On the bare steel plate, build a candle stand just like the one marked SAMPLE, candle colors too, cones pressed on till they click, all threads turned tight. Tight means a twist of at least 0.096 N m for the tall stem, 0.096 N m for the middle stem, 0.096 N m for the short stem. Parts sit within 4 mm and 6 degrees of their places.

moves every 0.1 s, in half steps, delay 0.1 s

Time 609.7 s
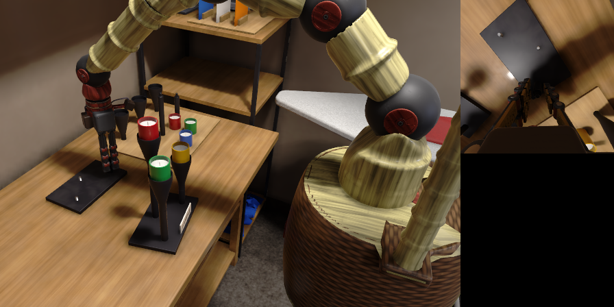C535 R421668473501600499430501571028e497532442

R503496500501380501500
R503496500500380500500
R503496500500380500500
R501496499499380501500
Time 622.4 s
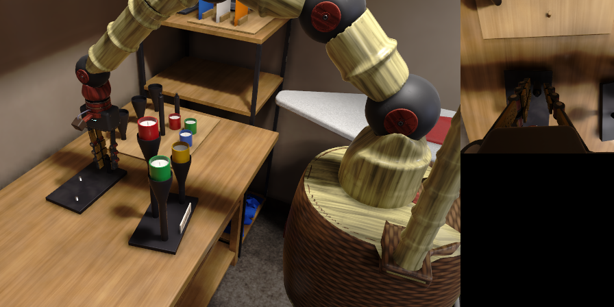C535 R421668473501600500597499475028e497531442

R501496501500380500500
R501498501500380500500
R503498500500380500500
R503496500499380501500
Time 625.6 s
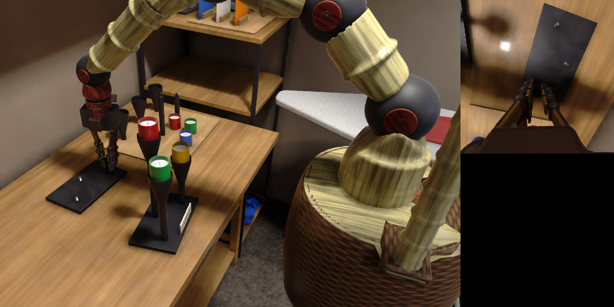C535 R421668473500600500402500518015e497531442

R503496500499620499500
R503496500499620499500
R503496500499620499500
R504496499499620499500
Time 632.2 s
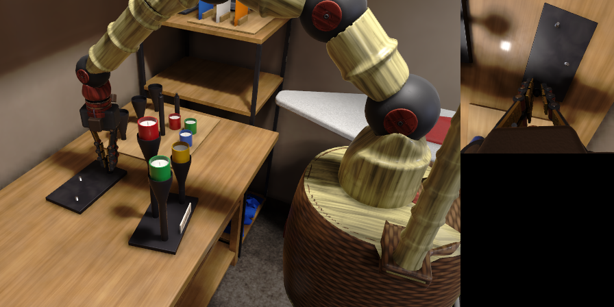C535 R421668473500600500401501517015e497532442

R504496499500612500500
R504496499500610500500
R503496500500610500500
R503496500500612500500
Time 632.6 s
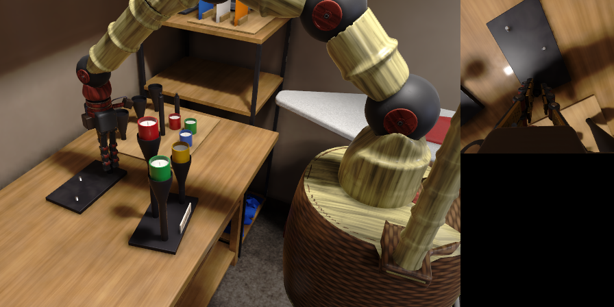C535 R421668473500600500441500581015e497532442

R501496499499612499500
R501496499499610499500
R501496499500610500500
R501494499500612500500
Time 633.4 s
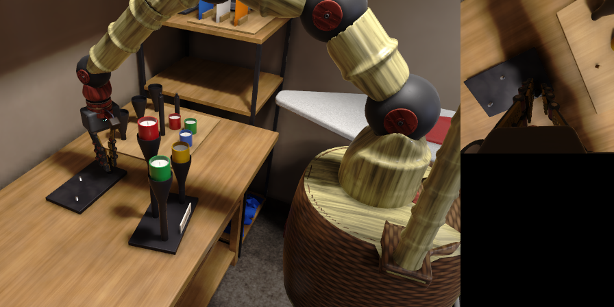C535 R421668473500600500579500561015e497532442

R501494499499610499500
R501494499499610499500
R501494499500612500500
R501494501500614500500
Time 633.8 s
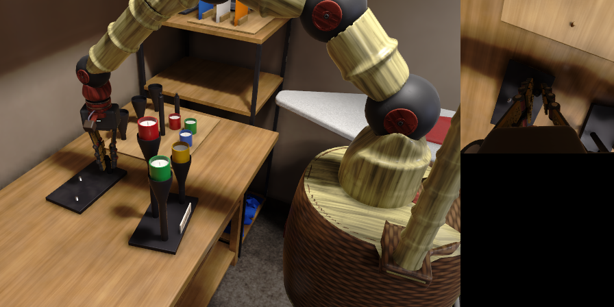C535 R421668473501600500600499490016e497532442

R501494499500612500500
R503496500500608500500
R503496500500576500500
R501496499500540500500
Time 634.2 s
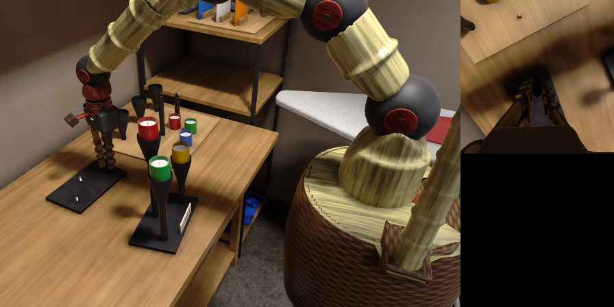C535 R421668473501600500567500426016e497532442

R503496500500516500500
hold
hold
R503496500500502500520
hold
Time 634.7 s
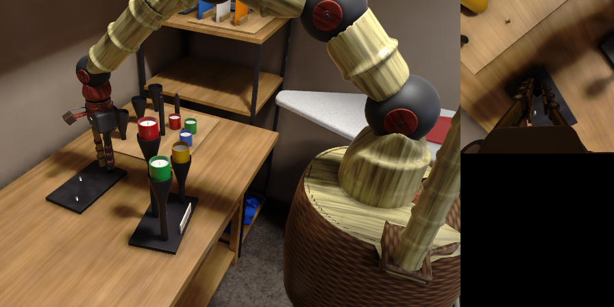C535 R421668473500600500559500419015e497532442

hold
hold
hold
hold
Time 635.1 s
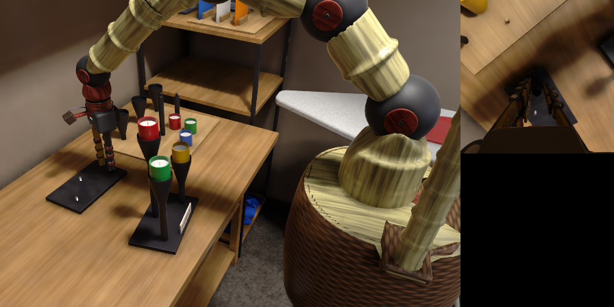C535 R421668473500600500559500419030e497532442

hold
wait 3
R501484501
R501466501
R503438503500498500500
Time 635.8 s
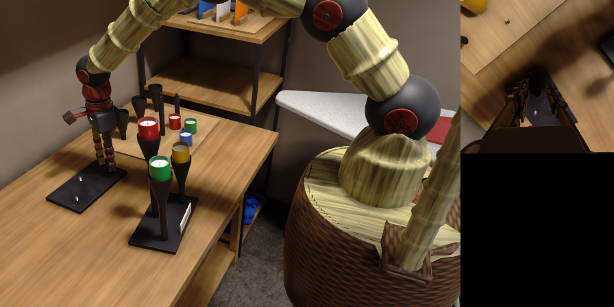C535 R421668473501600500558500419035e497531442

R507418507500490500500
R517410530500460500500
R526416555500430500500
R535430573499408499500
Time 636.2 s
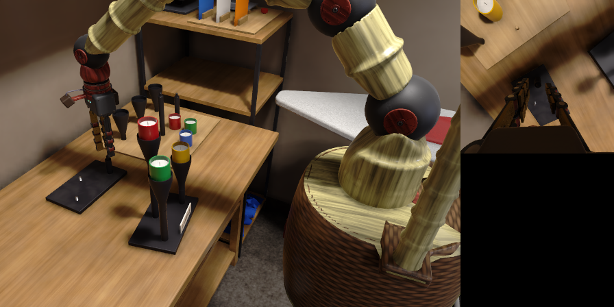C535 R422654475500600500567500426035e502523441

R538442579499400499500
R539450581499396499500
R538454579500396500500
R537456578500396500500
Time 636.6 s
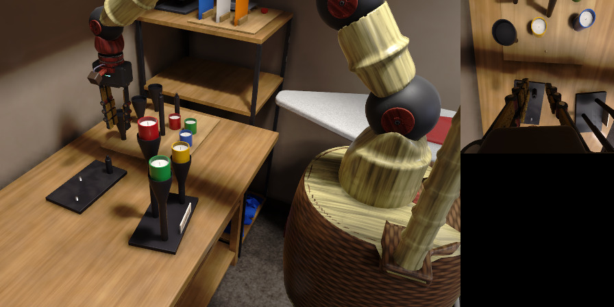C535 R430641492500600499600500492035e510516449

R540460578500394500500
R538462579500394500500
R538466579501396501500
R538468576503396500500
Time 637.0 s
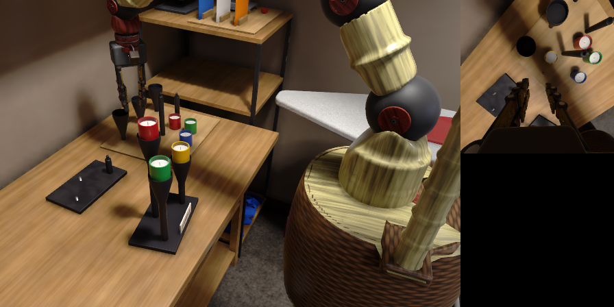C535 R436634506500600499585500553035e514514455

R540470575503396500500
R537472575501394499500
R538478576500394500500
R538482576500394500500
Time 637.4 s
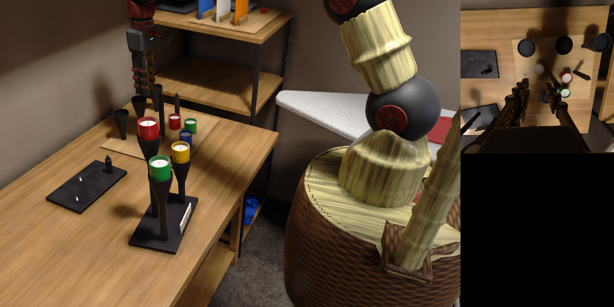C535 R444629521500600499529501596035e519514461

R538484576501396501500
R537488575503396500500
R537494575503394500500
R538508574501394501500
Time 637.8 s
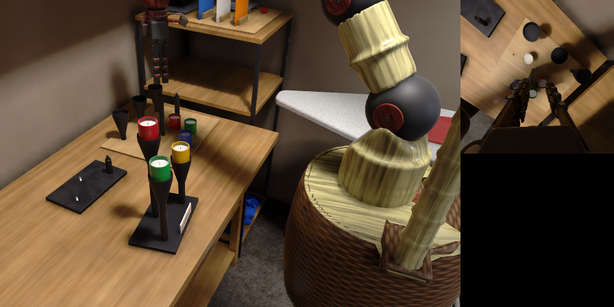C535 R452626537500600499458501591035e522517469

R537524572501396501500
R534544564501410501500
R525558550503428500500
R516560529503454500500
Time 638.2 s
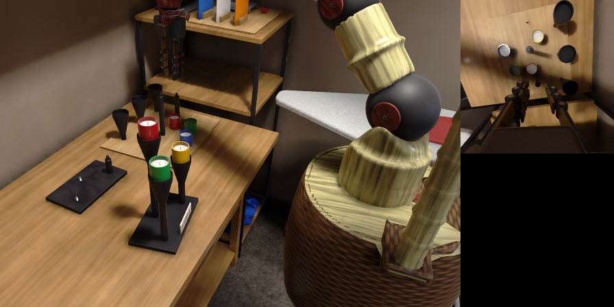C535 R459631552500600499409501542035e524524478

R508548512503476500500
R504530502501492501500
R503516497
R501506499
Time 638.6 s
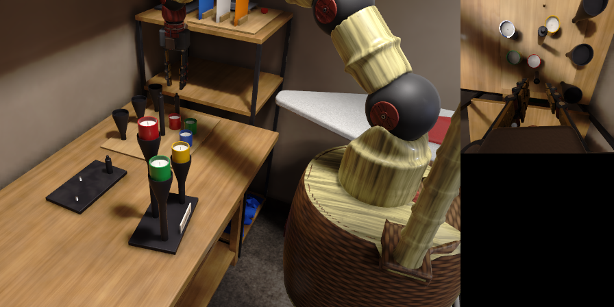C535 R461642556501600499402501521035e523531482

hold
hold
hold
hold
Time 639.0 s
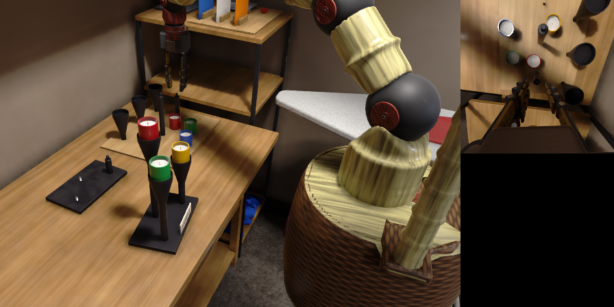C535 R461643557500600499402500522035e523531482

R502496496500498500500
R502498496
R503514494
R503532494
R505548493
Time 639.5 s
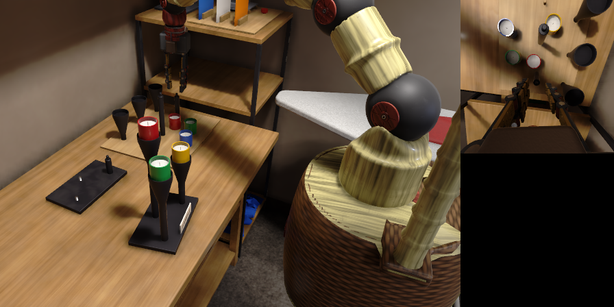C535 R461645556500600499402500521035e523532482

R502552496
R502550496
R500544497501500499472
R503534497
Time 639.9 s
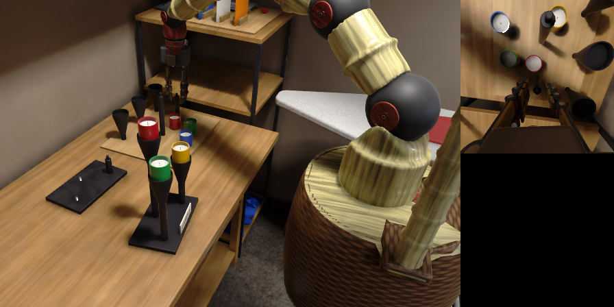C535 R461656556500600499402501521035e522537484

R503524497501500501500
R503510497
hold
hold
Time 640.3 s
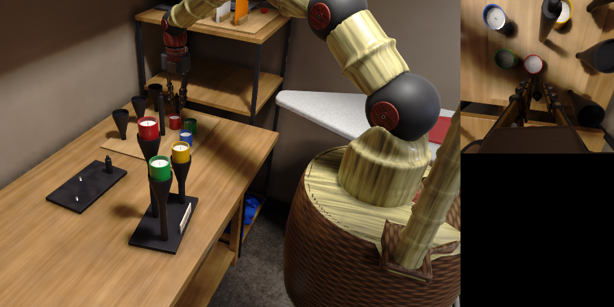C535 R461661556500600500402500521021e521540485

hold
hold
hold
hold
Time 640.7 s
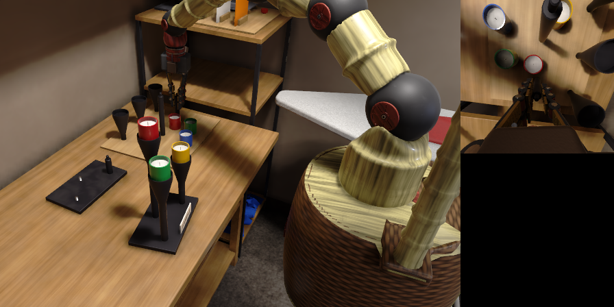C535 R461661556500600500402500521016e521540485

hold
R500496494
hold
hold
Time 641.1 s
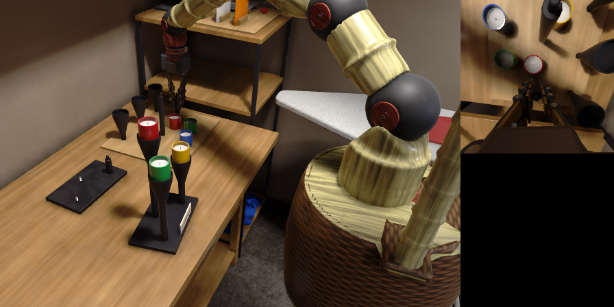C535 R461661556500600500402500521015e521540484

hold
R502482496
R500464494
R502432493
R502404485
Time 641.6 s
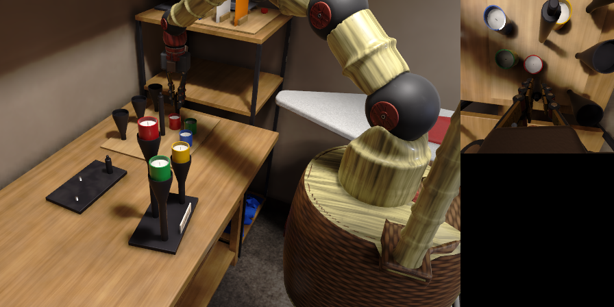C535 R461659556500600500402500521015e521539484

R507382466500494500500
R512374440499488499500
R512388410499480499500
R509408386499474499500
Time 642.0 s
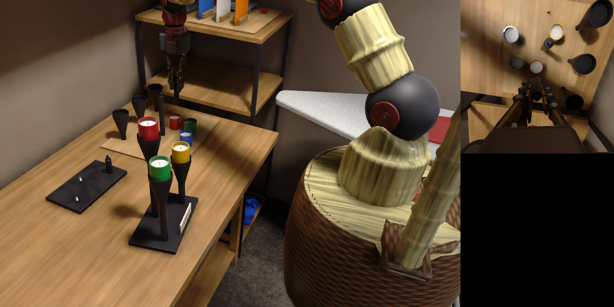C535 R462639549500600500401500517015e525523477

R502438367499468499500
R494458358499464499500
R486478352499460499500
R476490353499456499500
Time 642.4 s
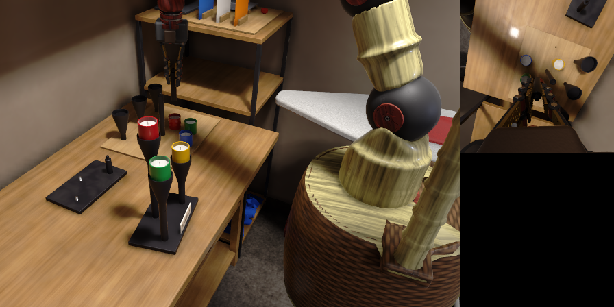C535 R462625525500600500400500497015e529505460

R467502356497454500500
R457510360497454500500
R449518362497454500500
R438522366499452501500
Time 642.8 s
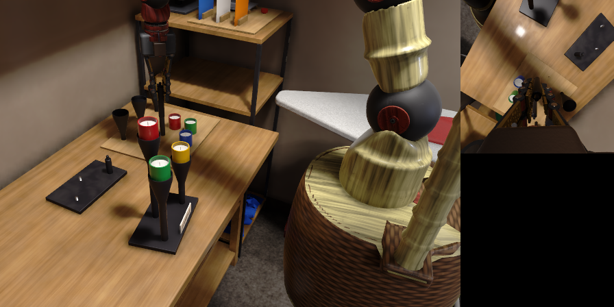C535 R455626497501600500406501467015e528499446

R430528371499452501500
R422532378499452501500
R418536385499454501500
R411538392499456501500
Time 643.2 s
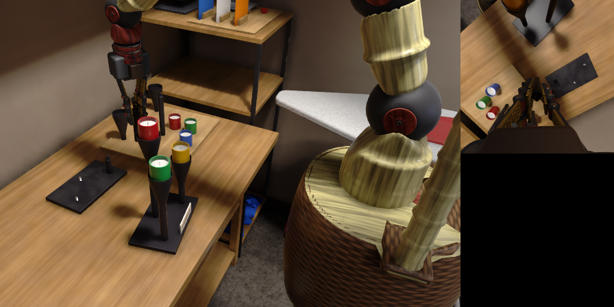C535 R441632472501600500421501438015e520502436

R405542400499460501500
R400544407499462501500
R407544423498468504500
R419542439498474504500
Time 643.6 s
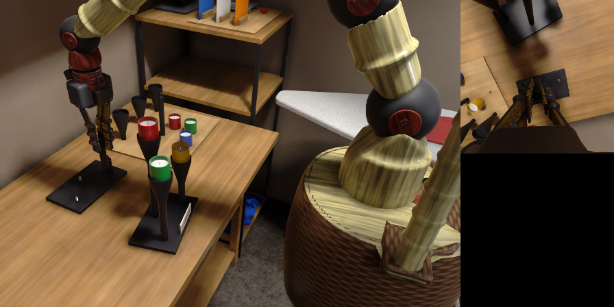C535 R422641452502600500442501419015e506512428

R441536460498482504500
R458528476499486501500
R476520489
R490512495
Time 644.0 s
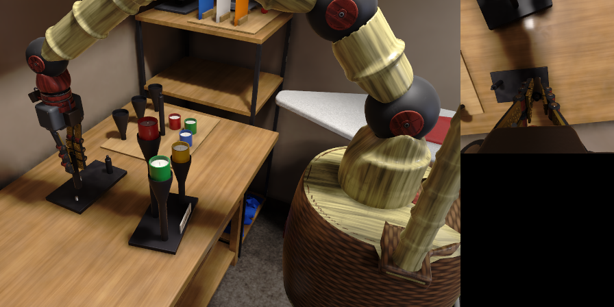C535 R408649442501600500454500411015e496523425

R499504499500500503500
hold
Re483508502
R501496501
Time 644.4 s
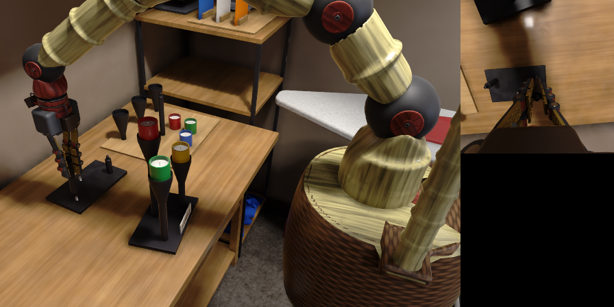C535 R407651441500600500455500410015e495525424

hold
hold
hold
hold
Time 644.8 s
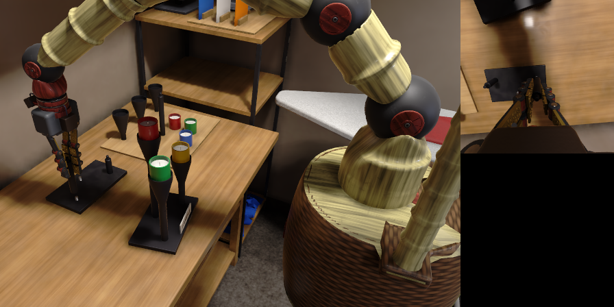C535 R407651442501600500455500410015e494525424

R506494503
R505494506
hold
hold
hold
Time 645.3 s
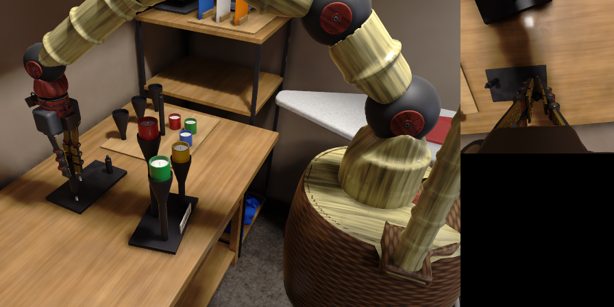C535 R407651442500600500455500410015e495524425

R501502501
R500508500
R501512501
R501512501
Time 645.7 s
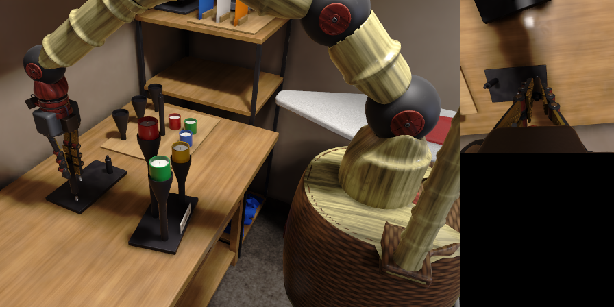C535 R407653442501600500455500410015e494526425

R503514500
R503514500
R503512500
R501508501
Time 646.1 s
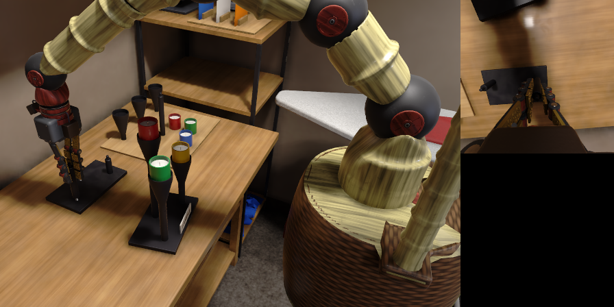C535 R407656442501600500455500410015e493527425

R504506502
R504504502
R504500502
hold
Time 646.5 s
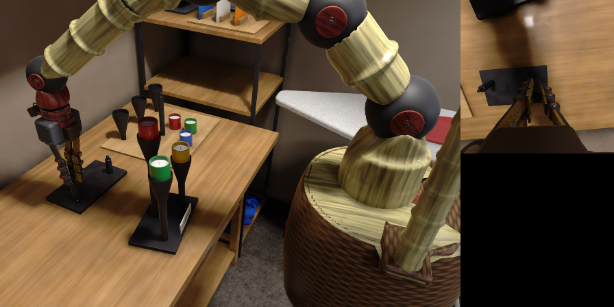C535 R407658442500600500455500410015e492528425

hold
R504500502500544500500
R504500502500590500500
R504500502500616500500
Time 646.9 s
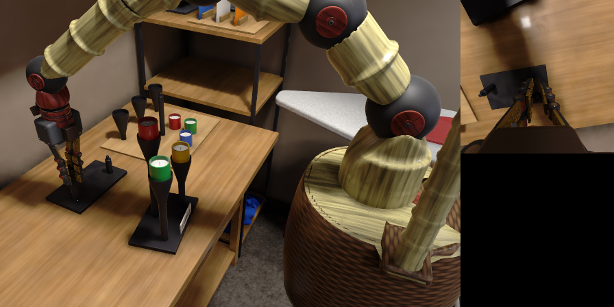C535 R407658442500600500440500420015e492529425

R504500502500618500500
R504500502500620500500
R504500502499620499500
R504500502499620499500
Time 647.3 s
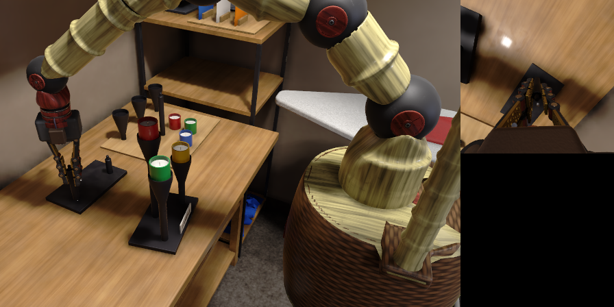C535 R406658442500600500401500488015e492528425

R504500502499620499500
R503500500499620499500
R503500500499618499500
R503500500499618499500
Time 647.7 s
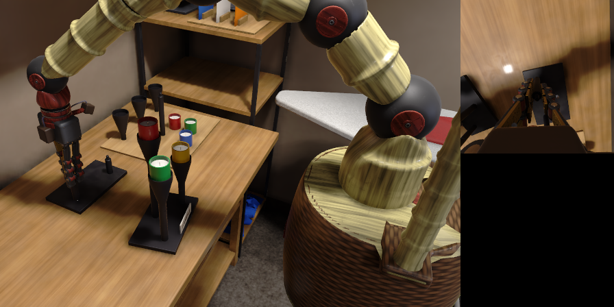C535 R406658442500600500424500565015e492529425

R503500500499620499500
R503500500499620499500
R503500500499620499500
R503500500499618499500
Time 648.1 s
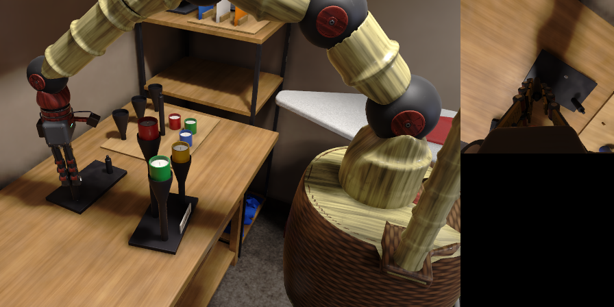C535 R407658442500600500494500600015e492529425

R503500500499618499500
R503500500500620500500
R503500500500620500500
R503500500500620500500
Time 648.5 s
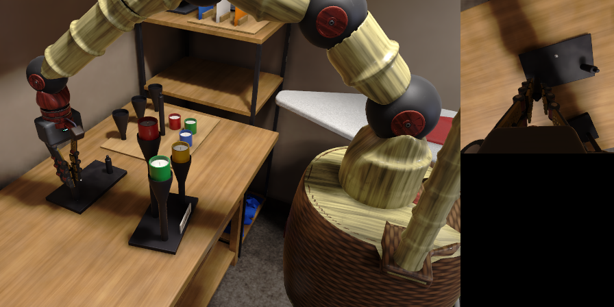C535 R407658442500600500569500572015e492529425

R503498500500620500500
R503498500500620500500
R503498500499618499500
R503498500499618499500
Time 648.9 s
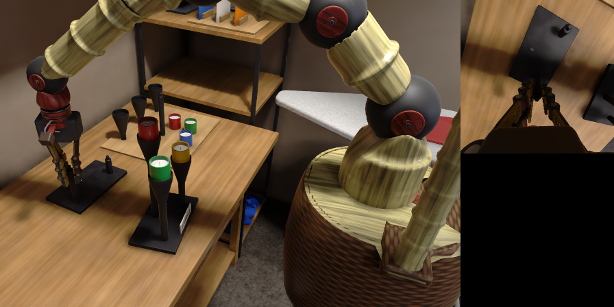C535 R407658442500600500600500499015e492529425

R503498500499618499500
R503498500500618500500
R501498501500618500500
R501498501499618499500
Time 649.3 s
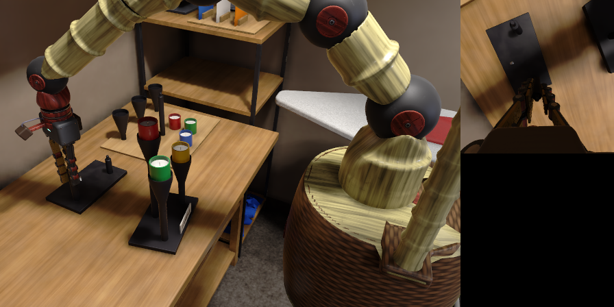C535 R407658442500600500568500427015e492529425

R501500501499612499512
R503500500500578500500
R503500500500540500500
R503500500500514500500
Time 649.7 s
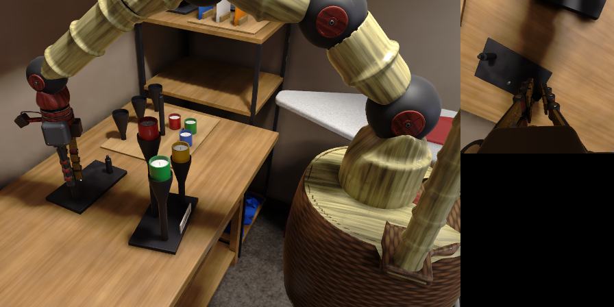C535 R407658442500600500510500400015e492529425

hold
hold
R504494502
hold
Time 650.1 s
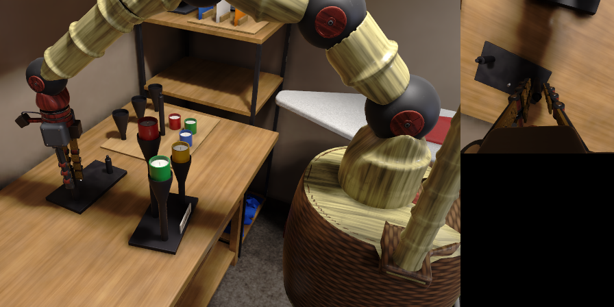C535 R406659442500600500506500400027e492529425

hold
hold
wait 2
R503496500500454500500
R503496500500408500500
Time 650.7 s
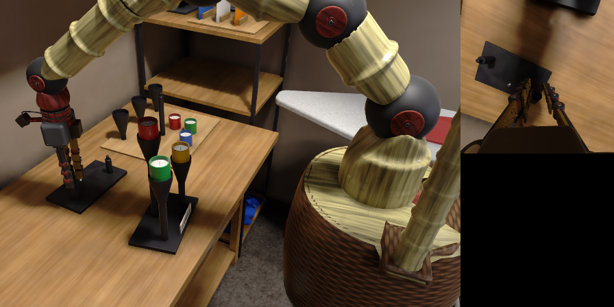C535 R407659442500600500506500400027e492529425

R501496501499380501500
R501496501499380501500
R504496502500380500500
R504496502500380500500
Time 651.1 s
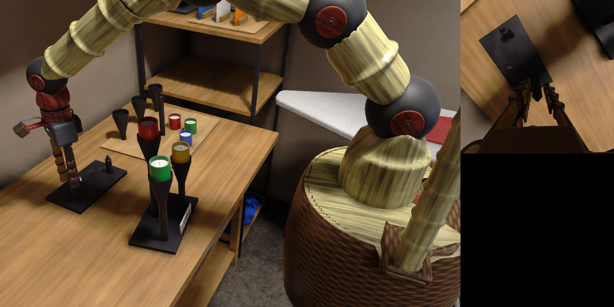C535 R406659442500600500570500428027e492529425

R503496500500380500500
R501496501499380501500
R503496500499380501500
R504496502500380500500
